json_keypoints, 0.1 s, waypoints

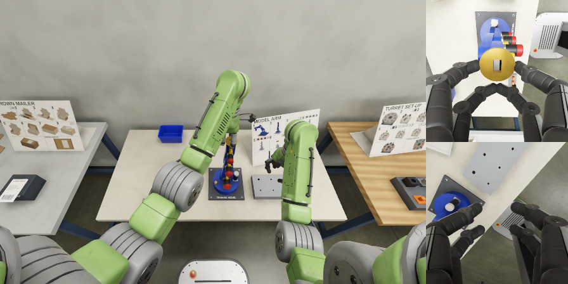R 466 -275 299, -1 0 -100, -78 -63 0, 38, tips 18 -27 146, 18 27 147, -18 26 147, -18 -27 146. L 547 -58 419, 1 2 -100, -100 2 -1, 41, tips 18 29 146, 18 -29 146, -18 -5 145, -18 5 145. Base. Head 0 52. Camera 109 -2 975, 61 0 -79, -1 -100 0
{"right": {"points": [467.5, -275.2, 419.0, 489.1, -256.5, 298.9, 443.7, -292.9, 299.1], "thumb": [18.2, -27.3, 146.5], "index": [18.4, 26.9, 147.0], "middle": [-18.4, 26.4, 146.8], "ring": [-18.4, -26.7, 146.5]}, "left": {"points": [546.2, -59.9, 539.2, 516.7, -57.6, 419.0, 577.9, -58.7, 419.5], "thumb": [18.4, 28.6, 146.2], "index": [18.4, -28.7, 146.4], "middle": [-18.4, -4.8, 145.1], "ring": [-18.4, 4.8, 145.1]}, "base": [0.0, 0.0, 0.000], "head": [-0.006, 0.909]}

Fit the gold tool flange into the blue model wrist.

{"right": {"points": [466.3, -273.7, 419.2, 489.4, -256.1, 299.2, 443.8, -292.7, 299.3], "thumb": [18.2, -28.1, 146.8], "index": [18.4, 27.7, 147.0], "middle": [-18.4, 26.7, 146.8], "ring": [-18.4, -26.5, 147.0]}, "left": {"points": [547.5, -58.0, 536.5, 524.4, -57.4, 416.5, 570.7, -57.9, 416.5], "thumb": [18.4, 3.8, 137.2], "index": [18.4, 7.3, 131.6], "middle": [-18.4, 24.9, 125.5], "ring": [-18.4, -25.0, 126.1]}, "base": [0.0, 0.1, 0.000]}
